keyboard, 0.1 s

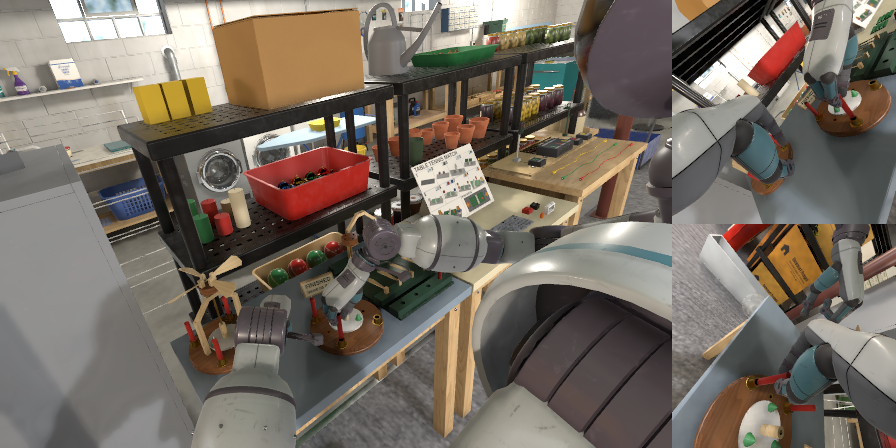R -68 659 745, -21 94 28, -81 -1 -58, 1, tips 21 41 153, 24 70 155, 9 56 79. L -205 618 649, -19 94 27, 6 28 -96, 16, tips 21 -33 153, 23 -84 155, 9 -54 93. Base. Camera 1546, -5 46 89, 99 11 0

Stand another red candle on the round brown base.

R> f2 s1 x1
